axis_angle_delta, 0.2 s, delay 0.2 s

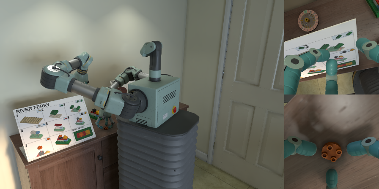R 452 -52 14, 0 0 -100, 100 9 0, 47, tips 0 -32 132, 27 16 132, -27 16 133. L 525 110 325, 49 -11 -87, -8 -99 8, 31, tips 0 48 147, 10 -6 146, -9 -5 147. Base. Camera -529 969 728, 52 -79 -32, -83 -55 1

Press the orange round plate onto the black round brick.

right position: 0.0 0.0 -1.2; rotation: 0.55 -0.83 0.03 0.7; gripper: 4.8; thumb: 0.0 0.0 0.0; index: 0.0 0.0 0.0; middle: 0.0 0.0 0.0
left position: 0.0 0.0 0.0; gripper: 3.1; thumb: 0.0 0.0 0.0; index: 0.0 0.0 0.0; middle: 0.0 0.0 0.0
base: 0.0 0.0 0.0
